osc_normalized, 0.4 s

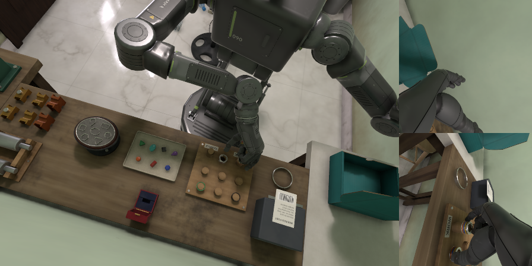R 435 149 40, 52 -14 -84, 26 97 0, 47, tips 15 4 125, 15 88 126, 6 43 74, -10 40 66, -22 39 59. L 358 384 378, 85 -51 10, -51 -77 38, 96, tips 15 12 123, 21 -106 124, 4 -106 125, -13 -107 122, -28 -104 102. Camera 686 82 685, -38 -11 -92, -48 87 9

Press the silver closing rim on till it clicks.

[0.002, -0.020, -0.052, 0.019, 0.061, 0.000, 0.03, 0.000, 0.000, 0.000, 0.000, 0.000, 0.000, 0.000, 0.000, 0.000, 0.000, 0.000, 0.000, 0.000, 0.000, 0.000, 0.000, 0.000, 0.000, 0.000, 0.000, 0.000, -1.00, 0.000, 0.000, 0.000, 0.000, 0.000, 0.000, 0.000, 0.000, 0.000, 0.000, 0.000, 0.000, 0.000, 0.000, 0.000]
